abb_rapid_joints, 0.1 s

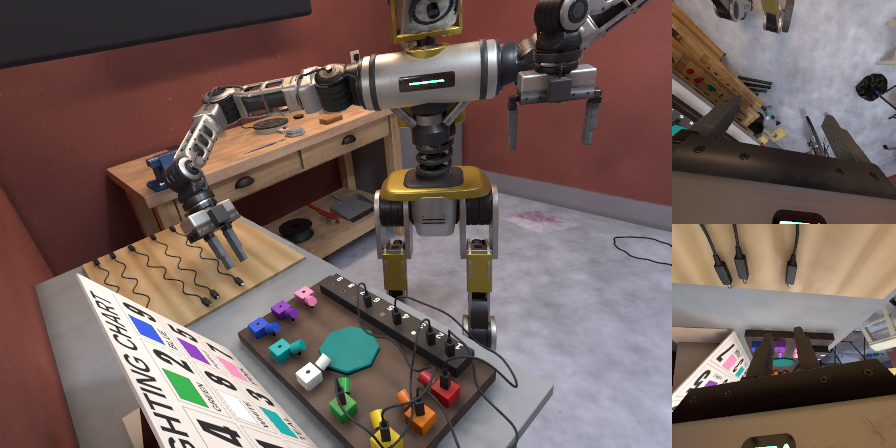R joints 62 88 -78 97 -63 57 104, 407 -398 94, 26 46 -85, -94 32 -11, 28. L joints -12 127 34 140 -53 73 -120, 262 219 260, 0 0 -100, 0 100 0, 110. Torso joints 465. Base. Camera 1038 44 524, -84 -27 -47, -23 96 -15
T_ROB_R: MoveAbsJ [61.8,88.4,-77.6,97.3,-63.1,57.2,103.6], vmax, fine, tool0;
T_ROB_R: g_MoveTo 27.8;
T_ROB_L: MoveAbsJ [-12.4,127.5,34.0,139.8,-52.8,73.2,-120.3], vmax, fine, tool0;
T_ROB_L: g_MoveTo 110.0;
Set_torso [464.9];
Set_base [0.0,0.0,0.0];

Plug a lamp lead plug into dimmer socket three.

T_ROB_R: MoveAbsJ [59.2,90.4,-79.3,93.6,-57.7,57.9,102.3], vmax, fine, tool0;
T_ROB_L: MoveAbsJ [-12.5,127.4,34.0,139.8,-52.9,73.2,-120.4], vmax, fine, tool0;
